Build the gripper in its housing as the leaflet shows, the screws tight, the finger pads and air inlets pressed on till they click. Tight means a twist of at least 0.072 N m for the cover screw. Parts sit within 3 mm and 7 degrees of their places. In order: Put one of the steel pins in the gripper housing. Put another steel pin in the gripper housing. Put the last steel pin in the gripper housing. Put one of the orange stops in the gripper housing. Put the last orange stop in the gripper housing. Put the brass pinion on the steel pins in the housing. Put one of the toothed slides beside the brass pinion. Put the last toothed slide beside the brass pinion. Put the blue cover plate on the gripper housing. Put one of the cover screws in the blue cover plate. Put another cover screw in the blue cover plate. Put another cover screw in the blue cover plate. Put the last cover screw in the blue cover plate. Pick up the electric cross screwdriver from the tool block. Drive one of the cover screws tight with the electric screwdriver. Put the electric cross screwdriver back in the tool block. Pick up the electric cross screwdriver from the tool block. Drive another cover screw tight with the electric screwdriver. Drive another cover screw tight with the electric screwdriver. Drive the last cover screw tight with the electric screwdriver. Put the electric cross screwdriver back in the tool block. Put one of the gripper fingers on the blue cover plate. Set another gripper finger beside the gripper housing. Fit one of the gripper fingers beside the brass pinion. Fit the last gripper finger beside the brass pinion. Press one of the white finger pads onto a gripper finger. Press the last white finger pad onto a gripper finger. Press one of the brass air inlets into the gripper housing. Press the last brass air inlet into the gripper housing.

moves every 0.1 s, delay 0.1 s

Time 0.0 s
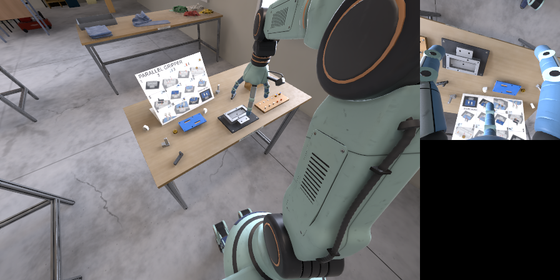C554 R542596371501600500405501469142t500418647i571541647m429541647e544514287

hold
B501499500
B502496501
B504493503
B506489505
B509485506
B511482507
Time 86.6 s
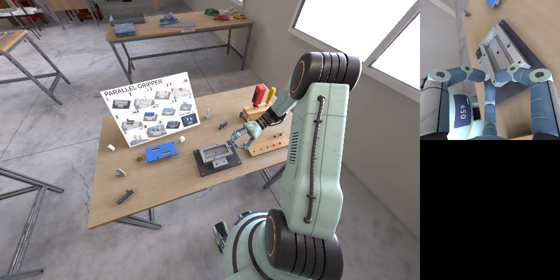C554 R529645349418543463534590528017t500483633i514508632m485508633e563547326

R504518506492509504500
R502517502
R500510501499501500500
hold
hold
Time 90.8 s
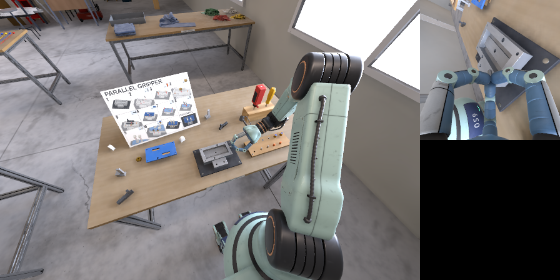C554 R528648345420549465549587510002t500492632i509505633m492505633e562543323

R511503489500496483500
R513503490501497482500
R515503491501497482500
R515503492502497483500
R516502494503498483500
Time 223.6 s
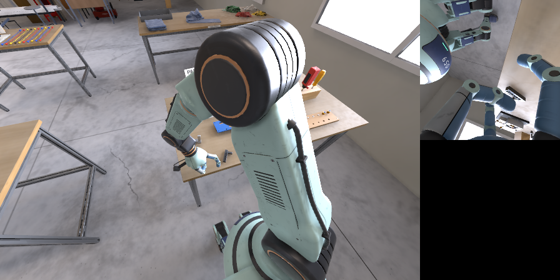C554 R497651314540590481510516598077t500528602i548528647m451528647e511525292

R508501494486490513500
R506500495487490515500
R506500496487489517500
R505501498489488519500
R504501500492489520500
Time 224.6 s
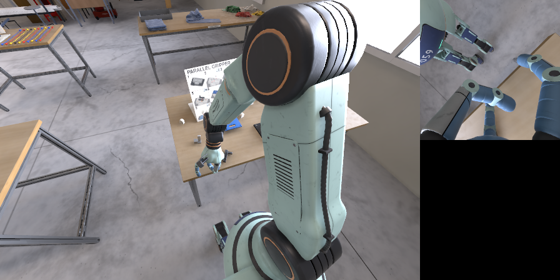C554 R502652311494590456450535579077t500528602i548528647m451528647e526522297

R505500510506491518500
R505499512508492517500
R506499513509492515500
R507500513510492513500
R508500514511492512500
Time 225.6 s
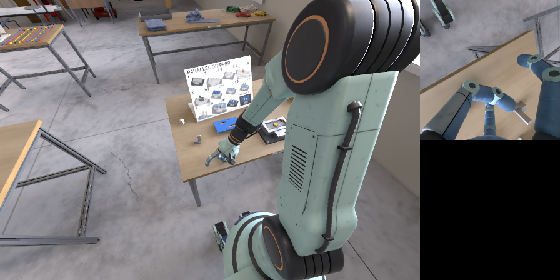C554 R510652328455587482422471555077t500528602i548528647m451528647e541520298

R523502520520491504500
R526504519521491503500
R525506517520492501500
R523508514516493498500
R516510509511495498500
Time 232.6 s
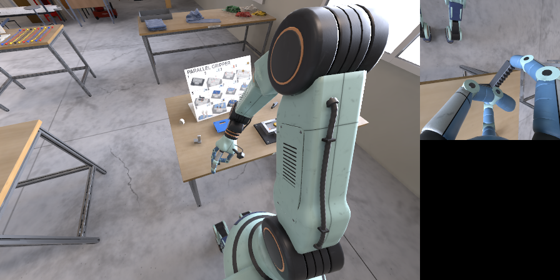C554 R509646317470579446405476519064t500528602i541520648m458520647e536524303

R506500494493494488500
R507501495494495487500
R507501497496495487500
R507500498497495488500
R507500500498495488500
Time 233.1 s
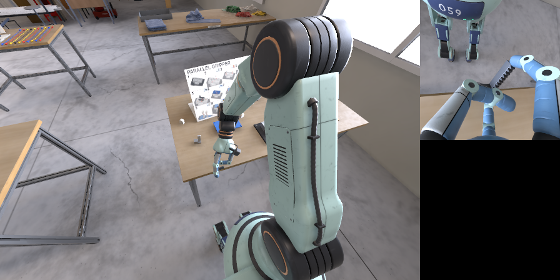C554 R513646313495576435401502510064t500528602i541520648m458520648e530527306

R507501501498495487500
R507500502499495487500
R507500504500495487500
R507500505501495487500
R507501506502495487500
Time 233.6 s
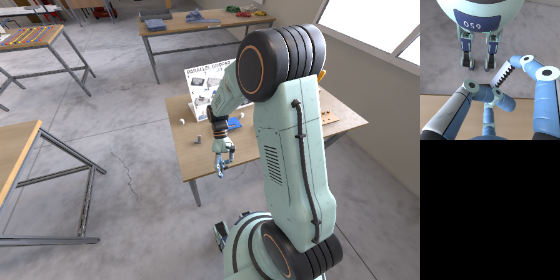C554 R518646314519572433404526501064t500528602i541520648m458520648e525531309

R507501507503496486500
R507500509504495486500
R506500511505495486500
R505500512506495485500
R505500513507494485500
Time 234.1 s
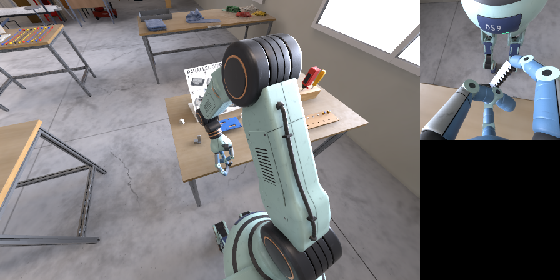C554 R523646319543568441414551495064t500528602i541520648m458520648e519534310

R504501515508494486500
R503501516509495486500
R501501518510495486500
R500501518511494486500
R498502518512494487500
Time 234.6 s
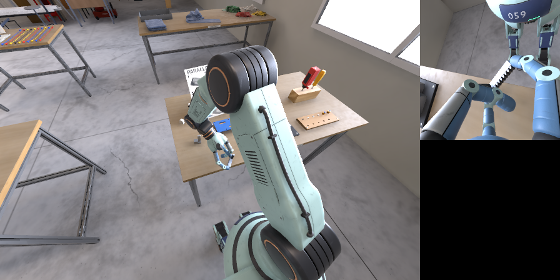C554 R526646329569559458434575498064t500528602i541520648m458521648e511540312

R497504518512494488500
R496507518512494489500
R495511516511495491500
R497514510508497494500
R499514505504498497500
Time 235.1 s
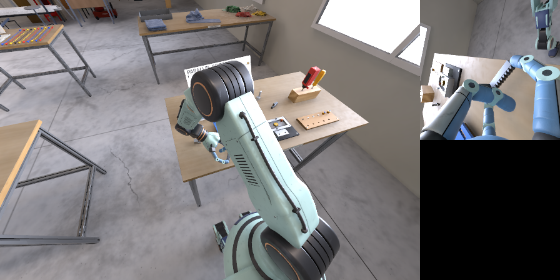C554 R524650339583551477450586510064t500528602i541520648m458521648e503549314

R500509501
hold
hold
hold
R499502501499501499500
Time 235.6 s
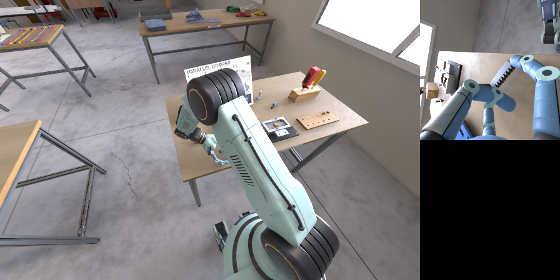C554 R524653340584550479452587511064t500528602i541520648m458521648e502551315

R498505501498501498500
R498507501498501497500
R499506501499501498500
R500505500
R500504500
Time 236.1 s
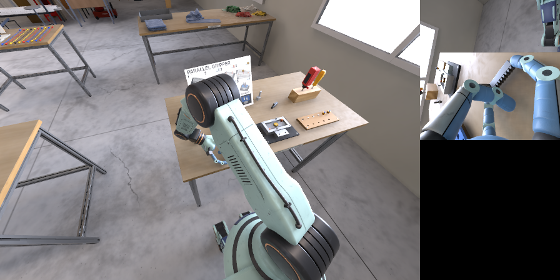C554 R524656340586546477455589510064t500528602i541520648m458521648e501555317

hold
hold
hold
hold
Ri509505500m490505500
Ri514508500m487508500
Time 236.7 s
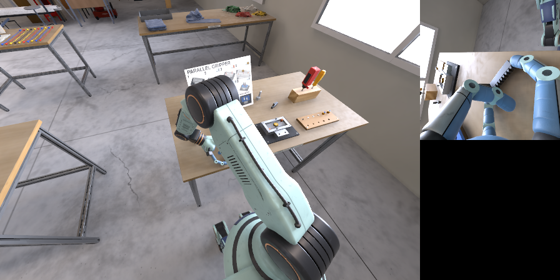C554 R523657340585546477455589510064t500528602i541520648m458521648e500556317

Rm486508499
Ri509505499m488508498
Ri501502499m490510498
Ri496501499m494510498
Ri493500499m498511499
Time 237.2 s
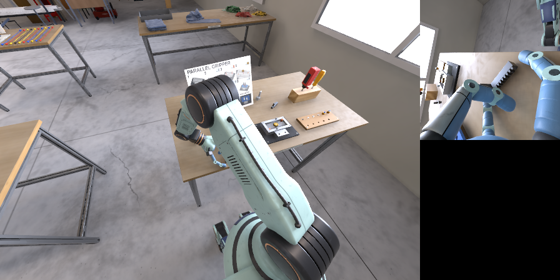C554 R523657340586546477455589510082t500528602i553526647m446525647e500556317

R500501501499500500500t500500499i490498500m502511500
Rt500500498i494498500m505510501
Ri500499501m507508502
Ri504500501m509507502
R500502499499500500500t500500501m510506501
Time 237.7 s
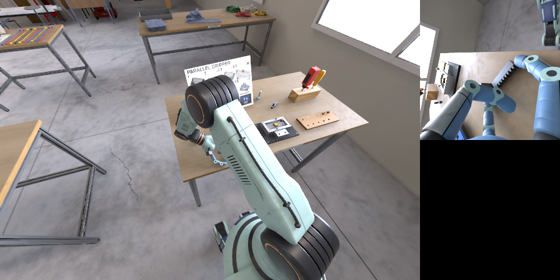C554 R523656341586546477455589511076t500528601i546525647m448526648e500556317

Rt500500502m511506500
R500496499m508506499
R500488499m503507498
R501479499499500501500m495504497
R501470499499501503500m490497499
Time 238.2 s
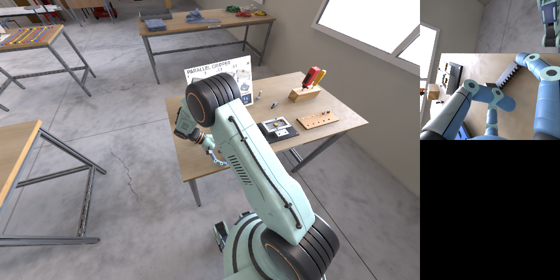C554 R524651340586546477455589510074t500528602i548525648m457531647e502552315

R504458497496503511500m493496500
R507450494494505520500i500502499
R508455493496506529500m500499500
R506467495498506535500i500502499m501500500
R502478500503504537500
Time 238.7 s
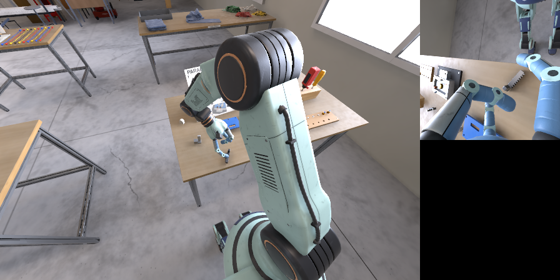C554 R526630337556576467422562510077t500528602i548527647m451528647e522525301

R500488506509503536500
R502498512516503533500
R504508517520503529500
R506522516519502520500
R507534513515501511500
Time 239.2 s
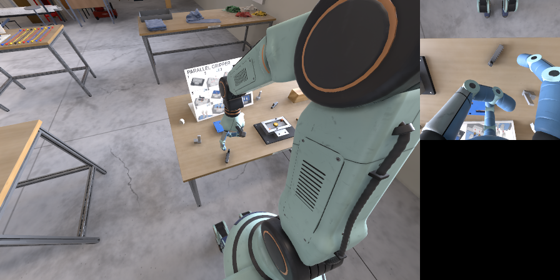C554 R526633344505600492403506523077t500528602i548527647m451528647e538513285

R504531507508501505500
R501521503503500502500
R500511500
hold
hold
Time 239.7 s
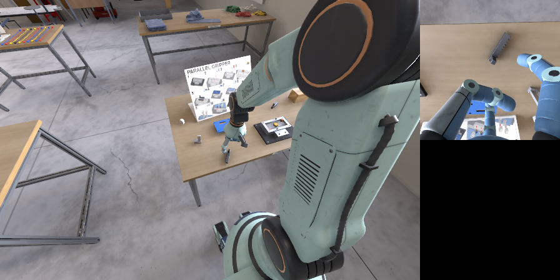C554 R527642346500600500403500523077t500528602i548528647m451528647e538515289

hold
Rt500490516i485492500m516491500
Rt500458538i495498500m506497500
Rt500422542i507505500m493505500
Rt500419528i523514499m480512499
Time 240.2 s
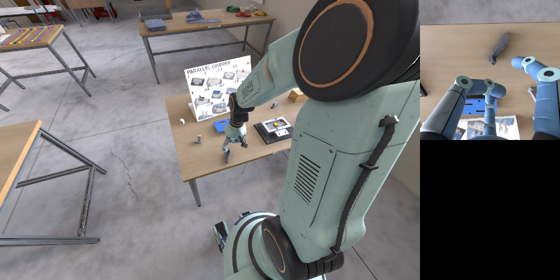C554 R527642346500600500403500523051t500506629i541524647m459523647e538515289

Rt500434511i525514500m475515500
Rt500459500
Rt500478498i509505500
Ri505503499m494503499
Rt500496498
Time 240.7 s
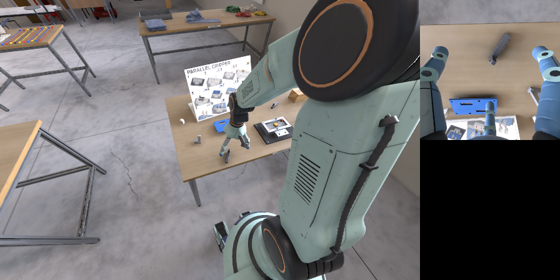C554 R527643346500600500403500523142t500420647i569540647m431540647e538515289

hold
hold
Rt500505500i495497500m506497500
Rt500513500i490494500m511494500
Rt500513500i490494500m511494500
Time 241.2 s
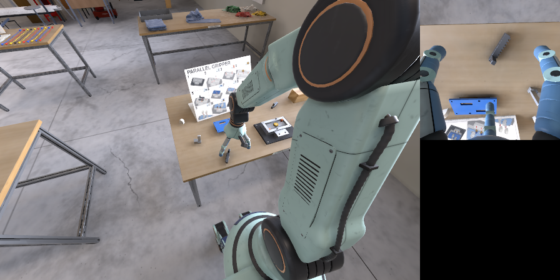C554 R527643346500600500403500523136t500424647i566538647m435538647e538515289

Rt500510500i491495500m510494500
Rt500506500i491495500m510494500
Rt500504500i490494500m510494500
Rt500504500i490494500m510494500
Rt500506500i490494500m510494500
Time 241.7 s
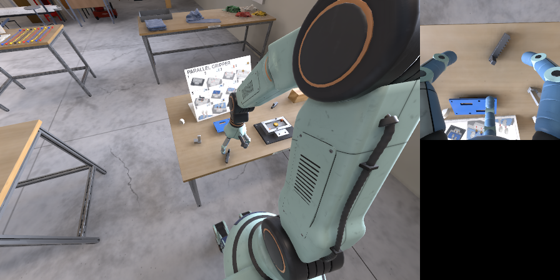C554 R527643346500600500403500523104t500436647i551529647m450529647e538515289

Rt500508500i490494500m510494500
Rt500509500i490494500m510494500
Rt500509500i490494500m510494500
Rt500508500i490494500m510494500
Rt500508500i489494500m510494500
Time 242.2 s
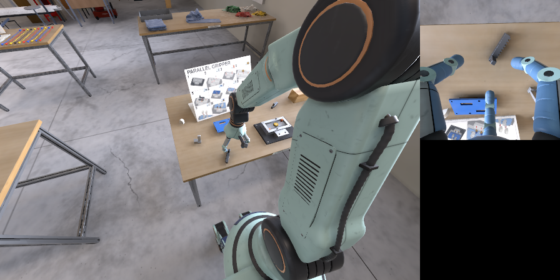C554 R527643346500600500403500523074t500449647i537521647m464520647e538515289

Rt500511500i489494500m511494500
Rt500512500i489494500m511494500
Rt500512500i489494500m511494500
Rt500512500i490494500m509495500
Rt500513500i495497500m505497500
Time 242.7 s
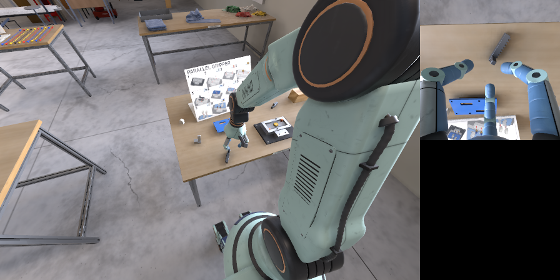C554 R527643346500600500403500523043t500464647i523513647m478513647e538515289

Rt500513500i496498500m503498500
Rt500504499i494496498m506497498
Rt500515493i478487488m521488488
Rt500506498i493496497m506496497
Rt500516494i485491490m515491491
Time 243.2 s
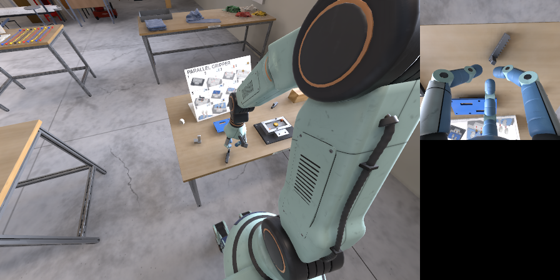C554 R527643346500600500403500523008t500481644i508504642m492505642e538515289

Rt500494503i508505504m492505505
Rt500495503i510507505m490506505
R500501500i511508506
Rt500498502
hold
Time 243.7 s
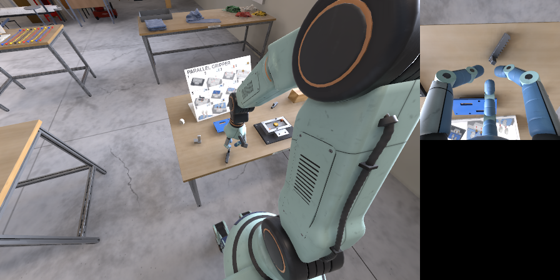C554 R527643346500600500403500523021t500480646i516509646m484508646e538515289

R500501500
hold
R500501500
R500501500
R500502500
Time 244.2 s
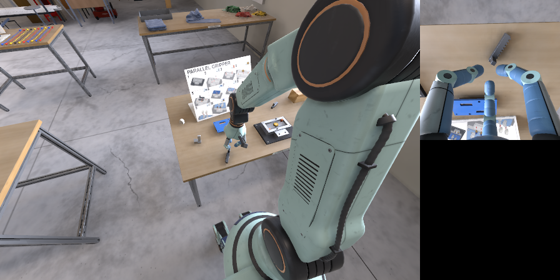C554 R527643346500600500403500523023t500480647i517510647m483509646e538515290

R500502500
R500502500
R500502500
R500502500
R500502500
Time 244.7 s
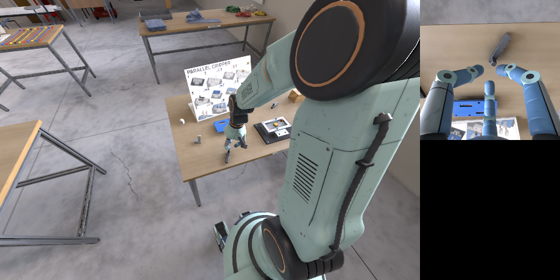C554 R527644346500600500403500523023t500480647i517510647m483509646e538516290

R500503500
hold
R500502500
R500502500
R500502500
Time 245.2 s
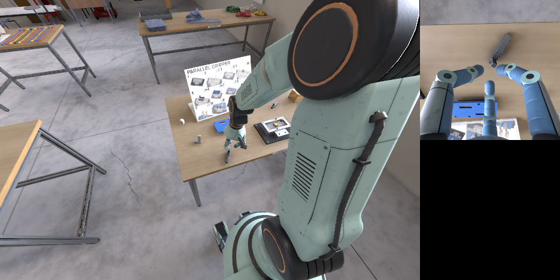C554 R527646346500600500403500523023t500480647i517510647m483509646e538516292

R500502500
R500502500
R500502500
R500502500
R500502500
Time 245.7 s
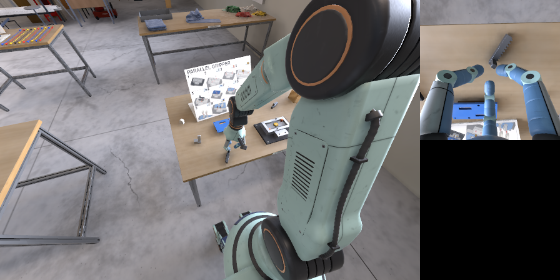C554 R527647346500600500403500523023t500480647i517510647m483509646e537517292

R500502500
R500502500
R500502500
R500502500
R500502500
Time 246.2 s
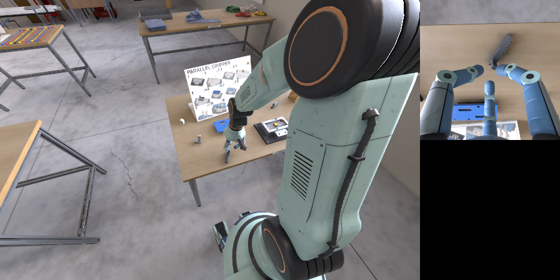C554 R527648346500600500403500523023t500480647i517510647m483509646e537517293

R500502500
hold
R500501500
hold
R500501500
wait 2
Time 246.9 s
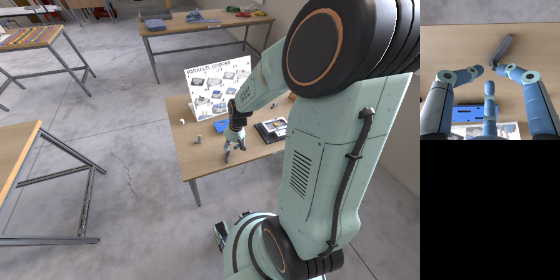C554 R527649346500600500403500523023t500480647i517510647m483509646e537518294

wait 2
R500503497500501500500
R500506495
R499511497
R499516499
R500515500
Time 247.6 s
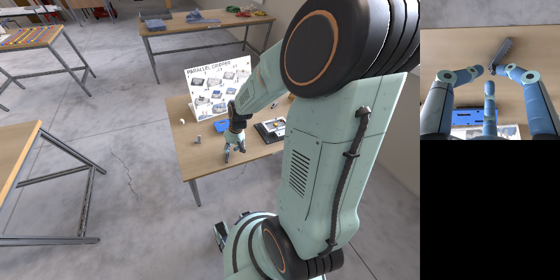C554 R526652345500600500403500524023t500480647i517510647m483509646e537518295

R501511500
hold
R500502499
hold
hold
